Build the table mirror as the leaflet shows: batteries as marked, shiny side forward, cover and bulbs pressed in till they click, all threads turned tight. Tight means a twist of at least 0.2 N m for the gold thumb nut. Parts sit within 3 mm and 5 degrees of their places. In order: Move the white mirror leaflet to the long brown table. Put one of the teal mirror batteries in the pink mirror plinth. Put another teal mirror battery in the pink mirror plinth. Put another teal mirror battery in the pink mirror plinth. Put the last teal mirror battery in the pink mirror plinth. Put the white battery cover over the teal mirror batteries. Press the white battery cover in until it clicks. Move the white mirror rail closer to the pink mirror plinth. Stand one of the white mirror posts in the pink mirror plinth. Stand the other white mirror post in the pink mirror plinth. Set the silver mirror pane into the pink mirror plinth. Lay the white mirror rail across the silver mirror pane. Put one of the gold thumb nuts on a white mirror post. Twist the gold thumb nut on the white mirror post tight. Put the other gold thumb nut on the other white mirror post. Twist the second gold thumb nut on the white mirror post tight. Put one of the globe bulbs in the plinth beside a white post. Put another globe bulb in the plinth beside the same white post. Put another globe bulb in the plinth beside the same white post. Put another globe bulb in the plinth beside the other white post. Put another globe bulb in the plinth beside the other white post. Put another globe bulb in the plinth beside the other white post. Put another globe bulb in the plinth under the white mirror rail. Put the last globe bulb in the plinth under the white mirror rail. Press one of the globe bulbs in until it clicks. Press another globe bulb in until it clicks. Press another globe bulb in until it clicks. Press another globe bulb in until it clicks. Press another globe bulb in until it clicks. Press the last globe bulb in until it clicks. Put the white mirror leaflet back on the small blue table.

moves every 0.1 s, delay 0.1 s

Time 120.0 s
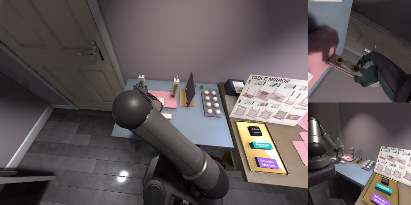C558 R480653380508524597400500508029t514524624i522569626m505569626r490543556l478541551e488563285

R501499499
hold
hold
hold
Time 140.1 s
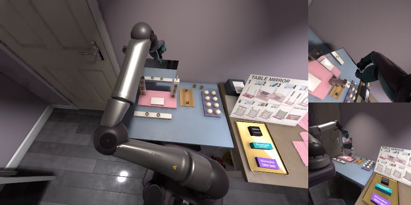C558 R508602381540592503501496600000t514538624i523553625m506551625r490543556l478541551e469586272

R500534499
R501538499
R501540498
R501540498
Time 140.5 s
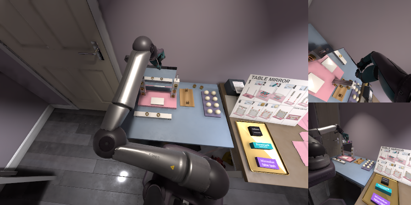C558 R508614381540592503501496600000t514538624i523553625m506551625r490543556l478541551e467592271

R500540499
R501539499
R501538499
R501533499
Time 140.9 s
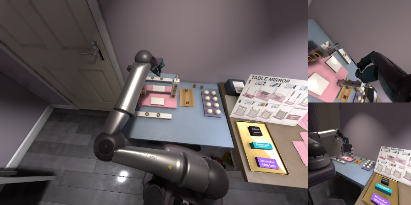C558 R508628381540592503501496600000t514538624i523553625m506551625r490543556l478541551e465599269

R501527498
R501520499
R501515499t500509497i499496499m500494497
R501509499t500503499i500499499m500498499
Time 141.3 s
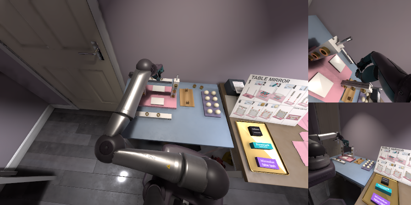C558 R508636381540592503501496600000t514538624i523553625m506551625r490543556l478541551e464603269

Rt500499500i500501500m500501500
R500501499t500497500i500503500m500503500
Rt499495500i500505500m500505500
Rt500490500i500510500m500513500r500498504l500500503
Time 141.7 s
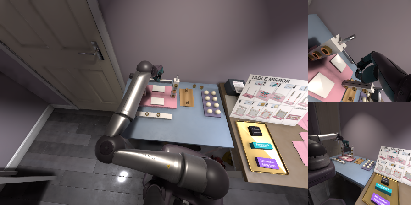C558 R508637381540592503501496600005t515534624i523556625m506554626r490543556l478541551e464604269

Rt500494500m500511500l500499503
Rt501498500m500507500r500498507l501498506
Rr500500504l500499504
R501493499r500500502l500500503
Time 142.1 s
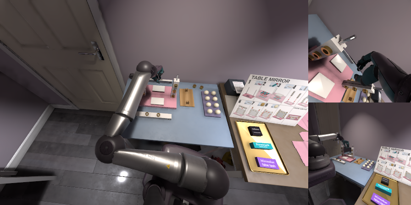C558 R508637381540592503501496600020t515529624i523564625m506565626r490541562l478540556e464604269

R501481499r500500502l500500502
R501469499r500500502
R501461499
R500458499499497500500t500488500i500512500m500512500r500500502l501500501
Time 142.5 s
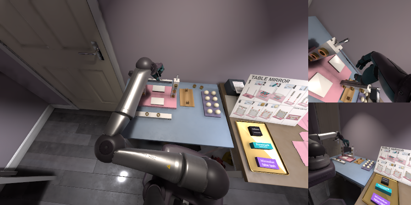C558 R508629381540592503501496600020t515530624i523564625m506565626r490541564l478540558e465600269

R499457501498493500500t500484500i500516500m500516500
R496459501494484499500
R492464501490473498500r500499501l500499501
R488474497486463499500e523442504
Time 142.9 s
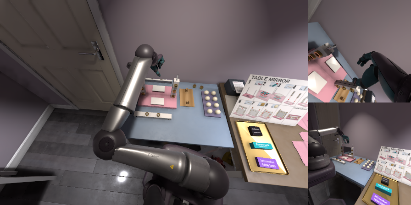C558 R507616382541591504486502599050t515514624i523580625m507580626r490541566l479539559e468588271

R484487492483457499500e526442503
R484499484482454500500
R483510477481452501500
R485518471481451503500
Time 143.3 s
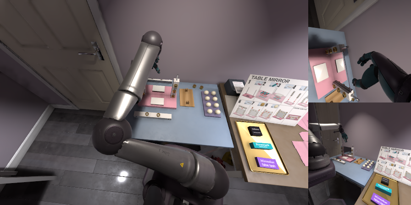C558 R501615378539592505440521577052t515513624i523580625m507581626r490540566l479539560e477570272

R487524467481450504500
R490529463481450505500
R494532460482449505500
R497535459483449506500
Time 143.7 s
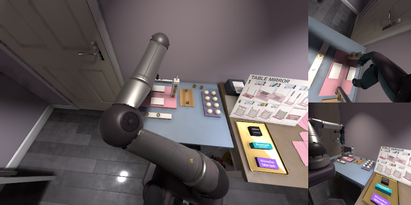C558 R497624367532595506408530527052t515513624i523580625m507581626r490540566l479539560e485561275

R500536458484449507500
R502538459484449508500
R504539460485449509500
R506541462487449509500
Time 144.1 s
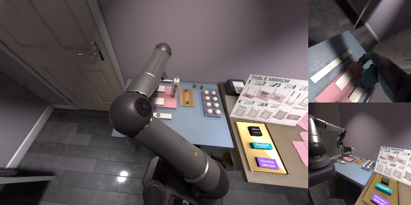C558 R497636353521598505408521466052t515513624i523580625m507581626r490540566l479539560e489559281

R507542464489448508500e498516519
R507543467492448508500e493519515
R506543471494447507500
R505542476496449507500
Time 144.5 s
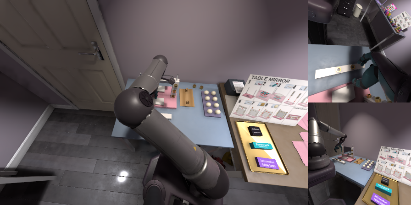C558 R498650342509599504443509419052t515513624i523580625m507581626r490540566l479539560e488564286

R504541481498452506500
R503539487499461505500
R502536491500473503500
R501528495500485501500
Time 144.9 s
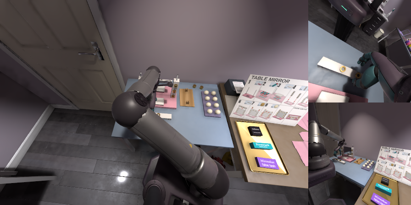C558 R499664338501600505486505401052t515513624i523580625m507581626r490540566l479539560e485570287

R501517497
R501507498501498500500
hold
hold
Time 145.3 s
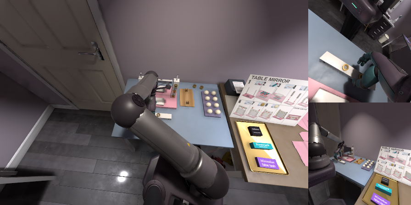C558 R499668337501600505492505400052t515513624i523580625m507581626r490540566l479539560e484572288

R500499499
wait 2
R500508499
R500517499
R500525499
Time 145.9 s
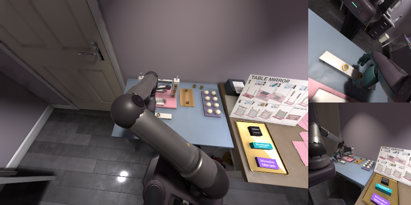C558 R499670337501600505492505400052t515513624i523580625m507581626r490540566l479539560e483573288

R500525499
R500521499
R501516499t500506500i500495500m500494500
R501510498
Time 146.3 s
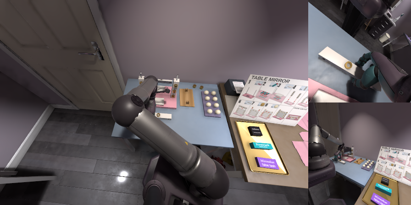C558 R498678337501600505492505400050t515514624i523579625m506580626r490540566l479539560e482577291

R501505499i500495500m500494500
Rt500504500i500495500m500494500
Rt500503500i500495500m500494500
R500500499t500503500i500495500m500494500
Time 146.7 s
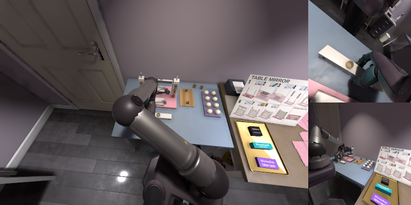C558 R499679337501600505492505400036t515520624i523572625m506572626r490540566l479539560e482578291

Rt500504500i500495500m500499499
Rt500499500i500495500
Rt500505499i500498499m500496498
Rt501519496i499492498m499489497r500500498l500501498
Rt503532490i498486496m499484495r500500497l501500497
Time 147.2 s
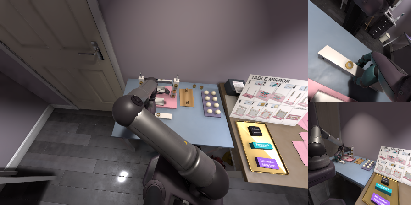C558 R498680337501600505492505400032t515522624i523569625m506568625r490540566l478539559e482578291

R501492499t503535487i498484495m499483494r500500497l501501497
R500478498500502501500t503535487i498483495m499483493r500500497l501501497e501491494
R498463497500508501500m499482493r500500497
R495451494499518503500r500500497l500500498
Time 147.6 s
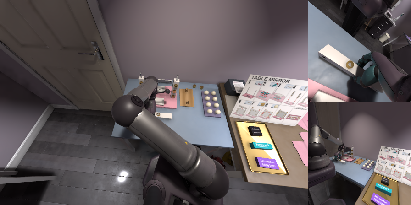C558 R498674337500600505489505401030t515524624i523569625m505568625r490540562l479540556e483575289

R491445491499529504500m500482493r500500497l500500498
R488442488498540506500
R486440489497548508500r500501497l500501498
R486439492495552511500
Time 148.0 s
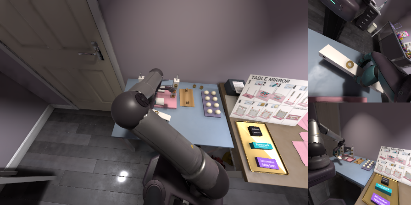C558 R494656334497600504451502413030t515524624i523569625m506568625r490540559l479540553e489562283

R488438497493552515500e529459478
R490438504491550519500r500501499l500501498
R495439511490547523500
R500440520489545528500
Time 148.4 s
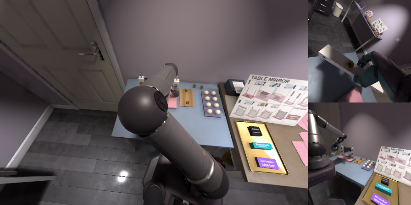C558 R490636335479598502413482455030t515524624i523569625m506568625r490541557l478542551e499549277

R506443528490541533500r499501499
R512447536492538537500e532486511
R517453542496536540500e528494519
R522459546499534542500e523501526
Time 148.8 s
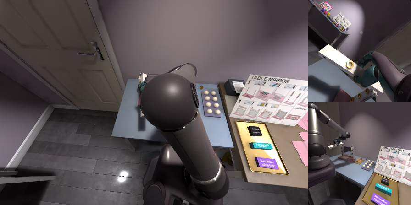C558 R491618346445583510417445499030t515524624i523569625m506568625r490542556l478542551e510543279

R525466547504534542500
R528474546507534540500
R527482542510534535500
R525488537511535531500
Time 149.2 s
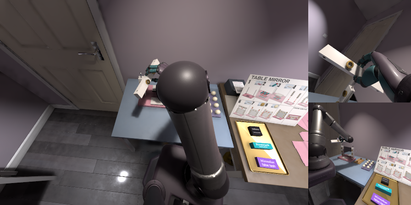C558 R498606363423550539454413521030t515523624i523569625m506568625r490542556l478542551e516544288

R521494531513536525500e498510516
R518499524513537520500e492510510
R514503518512538514500e487509505
R510506513510538510500e484508500
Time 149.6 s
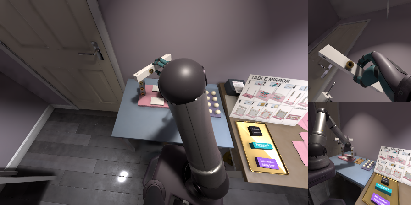C558 R505604374437523574487403520030t515523624i523568625m506568625r490542556l478542551e515547292

R505509508509538505500t502534488r500501499
R502512504507539502500
R498514500506539500500
R496516497504539498500
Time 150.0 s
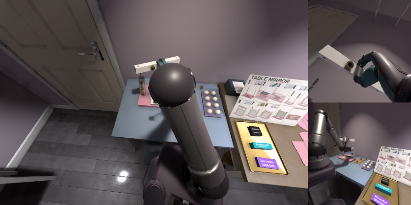C558 R508607377474513596500401513030t515523624i523568625m506568625r490543556l478542551e509550291

R495521496502534497500
R495526496501526497500
R497525496500516498500
hold
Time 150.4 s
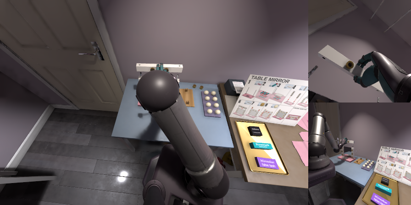C558 R508615377506511599501401511030t515523624i523568625m506568625r490543556l478542551e502555292

hold
R500501499
hold
hold
hold
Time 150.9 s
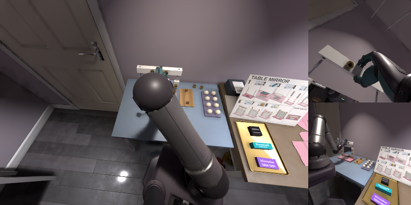C558 R508617377509511599501401511030t515523624i523568625m506568625r490543556l478542551e501557292

hold
R500500499501501500500
R500502499501501499500
R500504499501502499500
R501505499501501499500
R501506500
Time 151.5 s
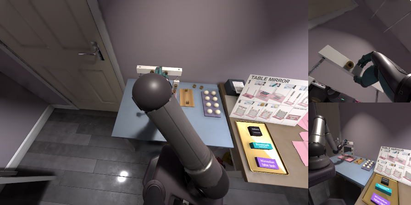C558 R508618377510510599500401510030t515523624i523568625m506568625r490543556l478542551e500558293

R501506500
R501505500
R501505500
R501506500
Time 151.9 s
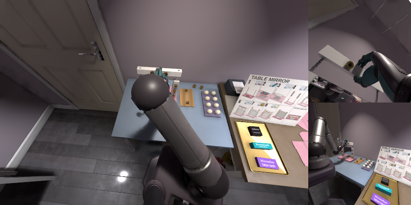C558 R508620377510510599500400510030t515523624i523568625m506568625r490543556l478542551e499560295

R500507499
R500507499501500500500
R501506499502500500500m500481492
R501506498504500500500e490514504
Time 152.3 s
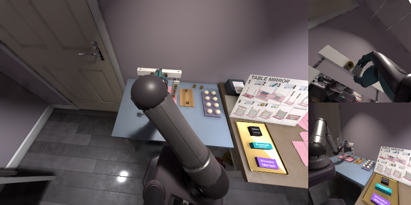C558 R508622377510509599500400509030t514523624i523568625m506568625r490543556l478542551e498563297

R501507498504500500500e487517503
R500507498504500500500e485517501
R500506498503500499500e486516500
R501506498e487514498
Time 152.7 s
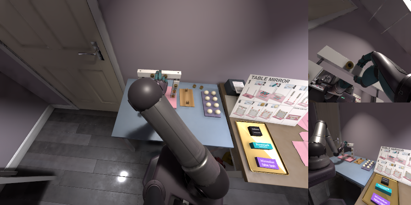C558 R508624377510505599500400505030t514523624i523568625m507568625r490543556l478542551e494568297

R501506498e487513497
R501506498501500500500e488512496
R500505499e488511496
R500506499e489511496
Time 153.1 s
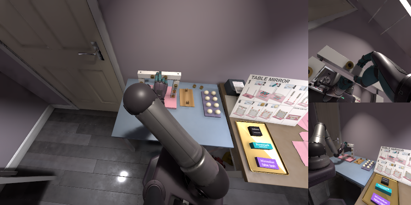C558 R508627377510504599499400504030t514523624i523568625m507568625r490543556l478542551e490572296

R501506499e489511496
R500506498e489511495
R501506498e488511495
R500504499e490509495
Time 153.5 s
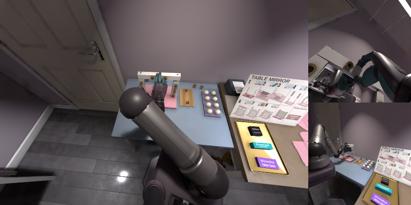C558 R508629377510504599499400504030t514523624i523568625m507568625r490543556l478542551e486575295

R500502499
hold
hold
R501500498t502527492i499488497m498486495e496502497
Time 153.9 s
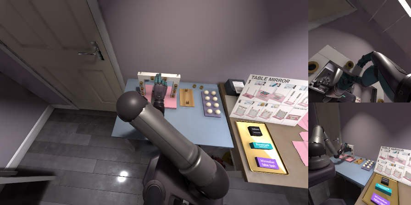C558 R508630377510504599500400504030t515523624i523568625m507568625r490543556l478542551e485577294

Rt501509498i500496499m499495498e494504495
Rt500499500i500501500m500501500
Rt500497500i500503500m501503500
Rt500495500i499504500m501504500
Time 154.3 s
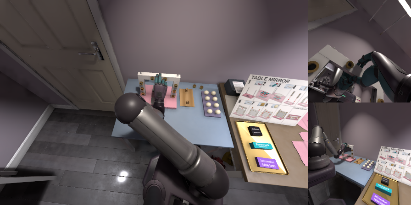C558 R508630376510504599499400504034t515521624i523570626m507570625r490543556l478542551e483578293

Rt500491500i500510500m500509500r500498504l500498504
Rt500494500i500508500r500499504l500499503
Rt500497500i501504500m499505500r500498507l501498506
hold
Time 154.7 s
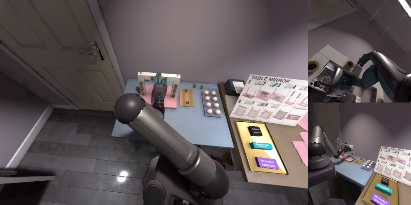C558 R508630376510504599499400504049t515514624i523579626m507579625r490541560l478540554e483578293

R500499492t500501500r500500504l500500503e493502492
R498498481r500500502l500500502e484505479
R500497469498501500500t500505500i500498500m500498500r500500503l500500502e481500469
R504495463495502500500t501515498i499493499m500493498r500499500l501500501e487489468
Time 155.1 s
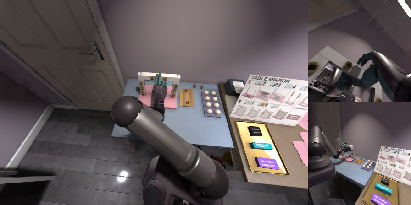C558 R508630372510504599499400504047t515516624i524578626m506578625r490541565l478539558e480578288

R518491463488506500500t500505499i500497499m500497499r500500501l501500501
R537488467477510500500t501516497i499491499m500491498r500500498l501500499
R556490475468514501500t499495501i500501501m500500501r500500501l500499501
R569496484463516502500m500501501
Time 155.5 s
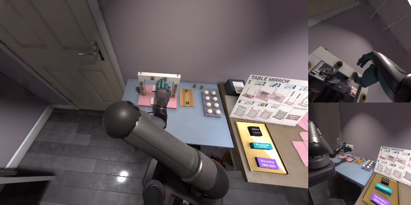C558 R515628362517520596500402520028t516528623i523571625m506571624r490540564l479539558e481570280

R574505496464517504500l500500501
R575511507466516505500
R574516518470515507500e554465501
R572518526473513509500e545478509
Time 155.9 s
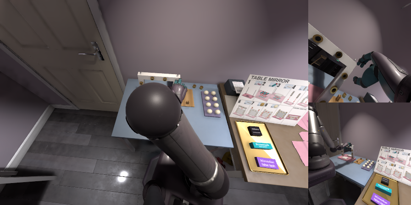C558 R542632362533560573513421559039t515520624i523574626m507574625r490540566l479539559e506543275

R570520533475511510500
R568522538476509512500
R566525542476507513500
R564527544477505514500
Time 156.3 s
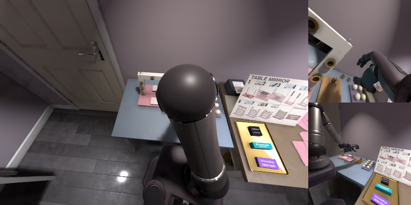C558 R564641373530582549529443577039t515520624i523574626m507574625r490540566l479539559e518541284

R562531545477503514500
R559534546478501514500
R556537546479499514500
R553539546480498514500
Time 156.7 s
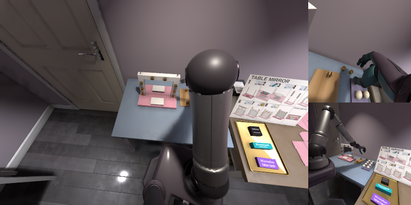C558 R583652387517595525538470588039t515520624i523574626m507574625r490540566l479539559e537545299

R549540544481497513500
R545539541483497512500
R536537534486497510500
R524535523491498507500
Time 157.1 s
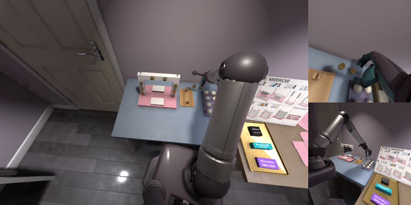C558 R597666399504600504537495593039t515520624i523574626m507574625r490540566l479539559e564556310

R513528513
R505518506499500502500
hold
hold
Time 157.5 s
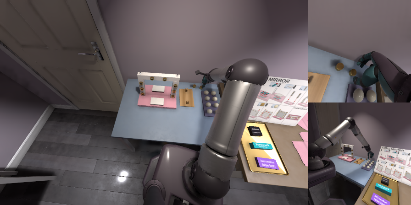C558 R600673403500600499536500593039t515520624i523574626m507574625r490540566l479539559e571563313

hold
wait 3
R499499499
hold
hold
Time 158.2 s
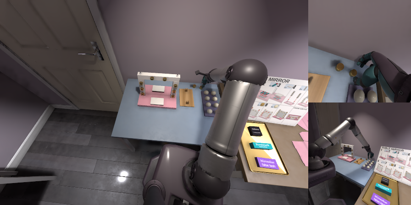C558 R600674403500600500537500593039t515520624i523574626m507574625r490540566l479539559e571563314

hold
R501507499
R501514499
R501520499
R501520499
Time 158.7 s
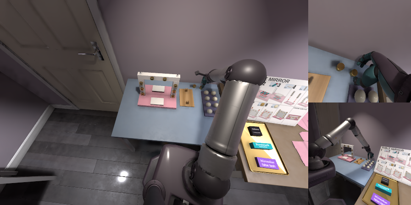C558 R600676403500600500537500593039t515520624i523574626m507574625r490540566l479539559e571565315

R501517499
R501512499t500506500i500494499m500495500
R500508499
R500504499i500494500m500495500
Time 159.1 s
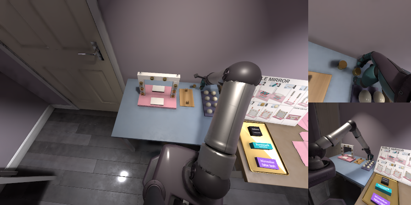C558 R600682403500600500537500593034t515522624i523571625m506572625r490540566l479539559e572568317

Rt500504500i500496500m500495500
Rt500504500i500496500m500495500
Rt500504500i500495500m500495500
Rt500504500i500496500m500495500
